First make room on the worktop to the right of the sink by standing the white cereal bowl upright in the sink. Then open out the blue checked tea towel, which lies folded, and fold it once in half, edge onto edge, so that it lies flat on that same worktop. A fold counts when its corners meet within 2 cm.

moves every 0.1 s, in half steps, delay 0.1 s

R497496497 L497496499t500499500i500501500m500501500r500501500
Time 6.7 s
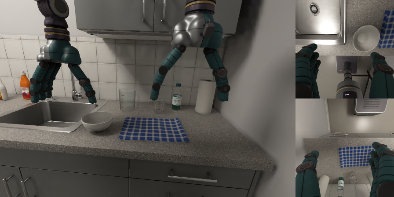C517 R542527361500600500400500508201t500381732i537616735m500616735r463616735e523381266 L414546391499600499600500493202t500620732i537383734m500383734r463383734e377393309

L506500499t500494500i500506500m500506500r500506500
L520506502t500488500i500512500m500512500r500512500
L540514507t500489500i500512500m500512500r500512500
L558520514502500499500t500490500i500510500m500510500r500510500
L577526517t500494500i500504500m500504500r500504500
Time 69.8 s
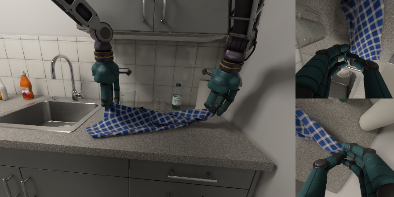C517 R597561415507592538578471556000t500493729i537501730m500519736r463500730e533427302 L454561420500597524508524403000t500515731i537504730m500488736r463502730e394418323

R497472484501466487500 L496472491511506500500
R494470485501466487500 L495472489511506500500
R494472485501466487500 L494472492512506502500
R496472484503464486500 L494472492510508502500
R495472487503464486500 L496470491510508502500
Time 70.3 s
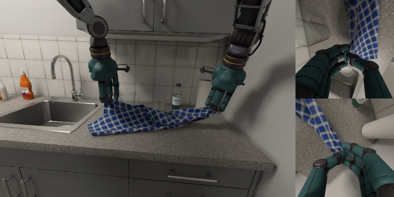C517 R596555412506591542553462576000t500493729i537501730m500519736r463500730e536419295 L454555419501594534502533406000t500515731i537504730m500488736r463502730e394408317

R496470486503466486500 L494472492510506502500
R495470489503466486500 L495472493512506502500
R495470489503466486500 L495470493512506502500
R495470489501466487500 L495468493512506502500
R495466489503466488500 L497468493512506502500
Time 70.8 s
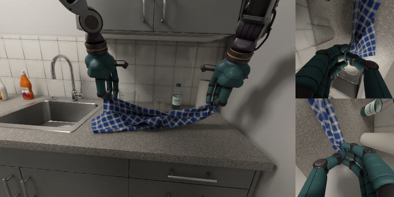C517 R596548410505589545522455587000t500493729i537501730m500519736r463500730e540414288 L453549418502590543496543410000t500515731i537505730m500488736r463502730e396400311

R495460489511472489500 L495462493518504501500
R495454487518482492500 L493452494522502500500
R493446488523492497500 L496446491526502500500e558462438
R493444490525498498500 L495444493526500500500e568468436
R493448494524500501500 L495452493524498501500e586480431
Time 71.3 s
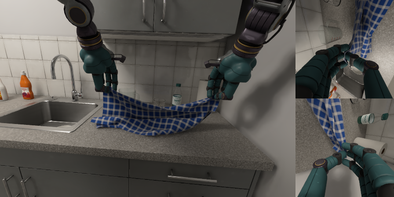C517 R595537408505581558506442581000t500493729i537501730m500519736r463500730e546407273 L452537418505581558494559419000t500515731i537505730m500488736r463502730e407389296

R494458496520500500500 L497458499520498500500e590492436
R497466499516500502500 L497468497516500502500e581502446
R496470500515498500500 L493472499514498503500e556504463
R496470500513498501500 L493472499513498501500e527502477
R495470498513500501500 L494476496513498501500e491496499
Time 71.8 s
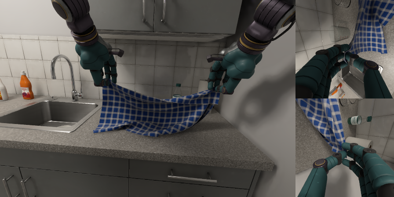C517 R595529409505572569505431572000t500493729i537501730m500519736r463500730e552405262 L452529418505572569495569428000t500515731i537505730m500488736r463502730e421386283

R495468498513500501500 L493472499513498501500e468492516
R494462501517500499500 L492464501517498499500e455488521
R494454502522498500500 L494452502523500497500e455488517
R495446504526498500500 L494446502525502498500e462492514
R496444506530498500500 L497442508527502497500e472496512
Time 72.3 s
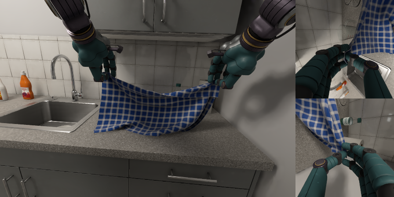C517 R594519410506561579504421561000t500493729i537501730m500519736r463500730e560408249 L451519419505560580496580441000t500515731i537505730m500488736r463502730e410382285

R495442513532498499500 L495442513529500496500e484504513
R498442520532498499500 L495446519529500496500e485510522
R497440529532498499500 L498446525530500498500e476516534
R498442536534498498500 L493444535530500498500e483520538
R498444542534498498500 L495446544530500498500e495526535
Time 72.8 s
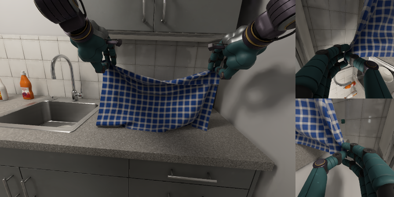C517 R593504416507540591502408540000t500493729i537501730m500519736r463500730e575427234 L451504426506538592497592462000t500515731i537505730m500488736r463502730e404382290

R501446548532500499500 L499448548528500499500e490532543
R500452552530500500500 L500454550527500497500e491538550
R496462552528498499500 L497462549523500499500
R498472540523500499500 L495474539519502498500
R497482523517500499500 L497480523513502499500
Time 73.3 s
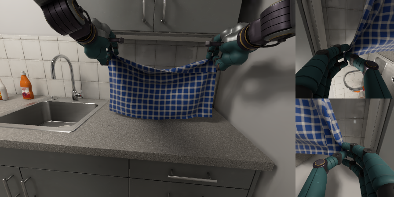C517 R595494428507520598501402520000t500493729i537501730m500519736r463500730e582452234 L452494438506519598498598481000t500515731i537505730m500488736r463502730e403389298

R495488509 L497488508
R494494501
hold
R496498500503500501500 L495498498502500499500
hold
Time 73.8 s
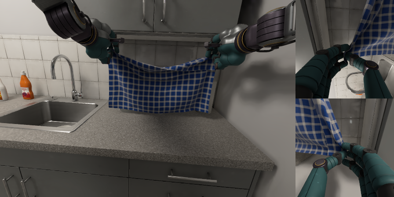C517 R594493430507516598501401516000t500493729i537501730m500519736r463500730e583459234 L452493439507516598499599484000t500515731i537505730m500488736r463502730e403390299

hold
hold
hold
hold
hold
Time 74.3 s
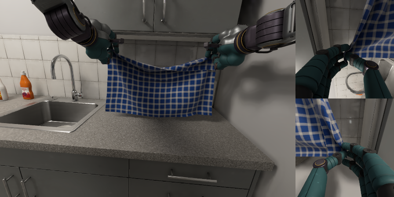C517 R594493430507516598501401516000t500493729i537501730m500519736r463500730e584460234 L452493439507516599499599484000t500515731i537505730m500488736r463502730e403390299

hold
hold
hold
hold
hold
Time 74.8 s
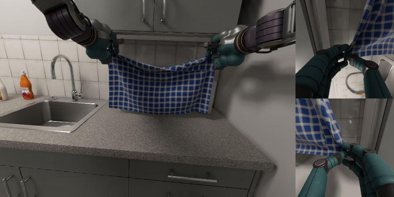C517 R594493430507516598501401516000t500493729i537501730m500519736r463500730e584460234 L452493439507516599499599484000t500515731i537505730m500488736r463502730e403390299

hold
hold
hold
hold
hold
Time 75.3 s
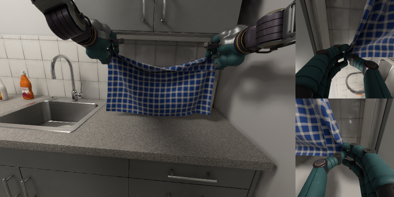C517 R594493430507516598501401516000t500493729i537501730m500519736r463500730e584460234 L452493439507516599499599484000t500515731i537505730m500488736r463502730e403390299

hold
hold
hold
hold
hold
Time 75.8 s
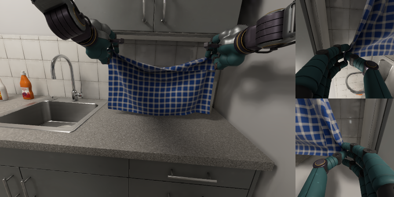C517 R594493430507516598501401516000t500493729i537501730m500519736r463500730e584460234 L452493439507516599499599484000t500515731i537505730m500488736r463502730e403390299

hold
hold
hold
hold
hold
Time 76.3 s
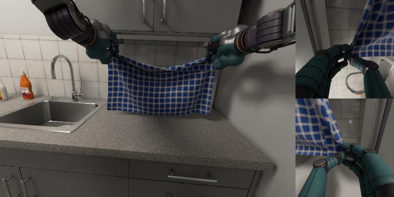C517 R594493430507516598501401516000t500493729i537501730m500519736r463500730e584460234 L452493439507516599499599484000t500515731i537505730m500488736r463502730e403390299

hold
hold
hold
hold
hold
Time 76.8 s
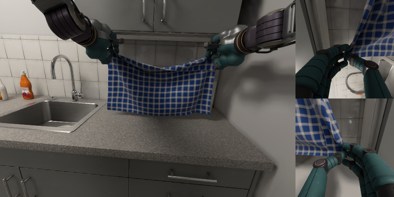C517 R594493430507516598501401516000t500493729i537501730m500519736r463500730e584460234 L452493439507516599499599484000t500515731i537505730m500488736r463502730e403390299

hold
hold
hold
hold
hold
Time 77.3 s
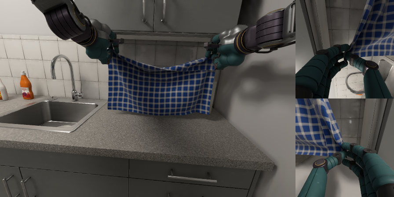C517 R594493430507516598501401516000t500493729i537501730m500519736r463500730e584460234 L452493439507516599499599484000t500515731i537505730m500488736r463502730e403390299

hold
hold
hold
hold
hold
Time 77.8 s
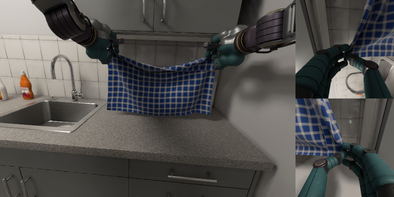C517 R594493430507516598501401516000t500493729i537501730m500519736r463500730e584460234 L452493439507516599499599484000t500515731i537505730m500488736r463502730e403390299

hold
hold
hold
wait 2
R500508496 L495502498
R502522495 L493508499
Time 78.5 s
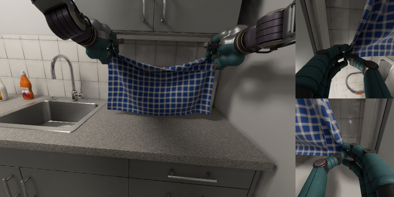C517 R594493430507516598501401516000t500493729i537501730m500519736r463500730e584461234 L452493439507516599499599484000t500515731i537505730m500488736r463502730e403390299

R507536495497500499500 L490514498498500501500
R504540494 L491516495496500500500
R503540486496500500500 L490520487494500501500
R501542476489500500500 L491526478491500499500
R500542463483500501500 L493538464485500500500e505498496
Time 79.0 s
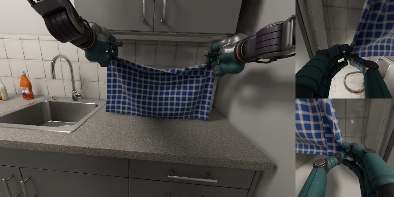C517 R596503428507518598501402518000t500493729i537501730m500519736r463500730e584464234 L451498438507519598499598481000t500515731i537505730m500488736r463502730e402391300

R497546451479500502500 L493548453478500500500e505494491
R495550443477500501500 L492554447477500501500e504492490
R495552443475500502500 L494556444477500501500
R494552444475500502500 L494558444477500501500
R495552441474500500500 L493558442475500502500
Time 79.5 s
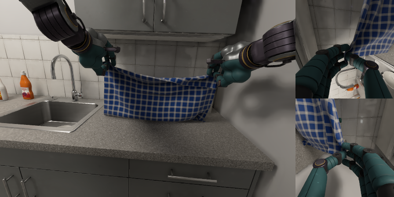C517 R595517416507535594503406535000t500493729i537501730m500519736r463500730e582446230 L450512426507535593498594465000t500515731i537505730m500488736r463502730e401388298

R495554433472500501500 L492558436475500502500e506494489
R493554427472498501500 L494560429475500502500
R496554424472500501500 L494562424475500502500
R495558422470500502500 L494562424475500502500
R494556424470500502500 L495562426475500502500e512498493
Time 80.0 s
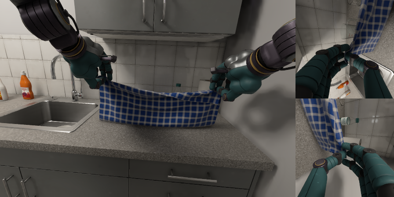C517 R594533399506553585504415553000t500493729i537501730m500519736r463500730e576428231 L448529409506554584496584446000t500515731i537505730m500488736r463502730e401386295

R492556425472498501500 L493564427473500503500e517500493
R495556426472500501500 L493564427473500503500e517502495
R492558425473500503500 L492564425475500502500m500518493e515506500
R493554427473500503500 L493564427477500501500e516510502
R492556425472500501500 L491566428475500502500e519512505
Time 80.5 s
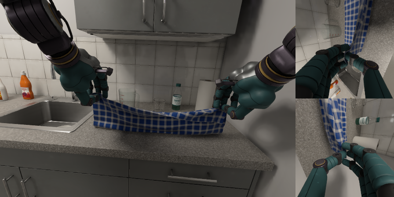C517 R593549380505569572505428569000t500493729i537501730m500519736r463500730e569415235 L447546391505570571495571430000t500515731i537505730m500488737r463502730e403386294

R493556427472500501500 L493564427475500502500e520514507
R492556430474500500500 L492562430475500502500e522514506
R495554433476500499500e462474564 L493562433477500501500e523518508
R493550438477500501500e467482564 L494558440481500502500e523522512
R492546447481500502500e474490557 L494554446483500501500e522524515
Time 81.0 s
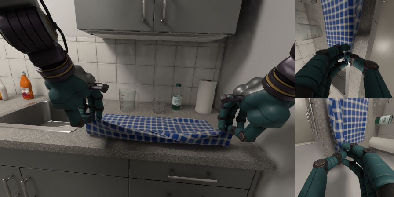C517 R592564363504582557506443582000t500493729i537501730m500519736r463500730e562408245 L446563373504583556494556417000t500514730i537505730m500488737r463502730e407389296

R494546450483500501500e481498552 L492552451485500500500e520524516
R493544453485500500500e485504546 L493550453485500500500e520526516
R493540457485500500500e488506542 L495544457487500501500
R494532466487500499500e490508537 L496534465489500500500
R494520476491500499500e492508532 L496524476
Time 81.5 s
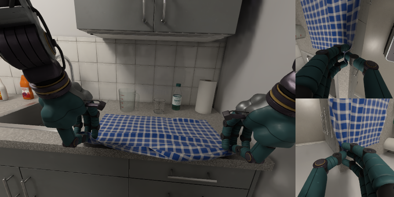C517 R591576351503588547506453588000t500493729i537501730m500519736r463500730e560409251 L445576361503589546494546412000t500514730i537505730m500488737r463502730e410394300

R496508486e495506524 L496510486496500500500
Re496504517
hold
R497498497497500499500
hold
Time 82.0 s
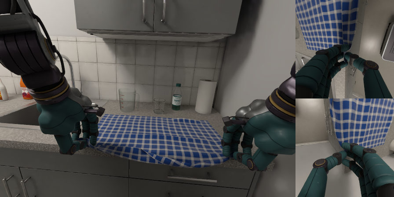C517 R591579348503590544507456589000t500493729i537501730m500519736r463500730e559408254 L445579359503590544494544410000t500514730i537505730m500488737r463502730e411395301

R497496499
hold
hold
hold
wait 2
R498488490 L497494493
